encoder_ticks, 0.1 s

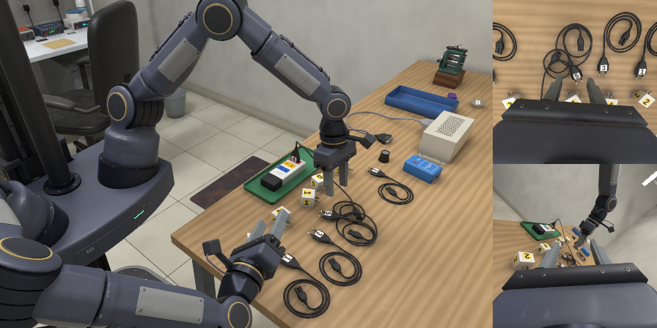R joints 7 78 28 72 53 63 -2, 507 148 167, -21 97 7, 67 9 74, 60. L joints 1 41 -35 83 17 43 130, 546 401 109, 20 -4 -98, -22 -97 0, 47. Torso joints 513. Camera 778 -319 701, -47 66 -58, 82 58 -1
2129,2938,2364,2868,2648,2769,2029,60,2055,2519,1654,2991,2236,2542,3531,47,513

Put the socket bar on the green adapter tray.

2129,2938,2364,2868,2648,2769,2029,60,2087,2523,1710,3025,2302,2421,3505,30,513
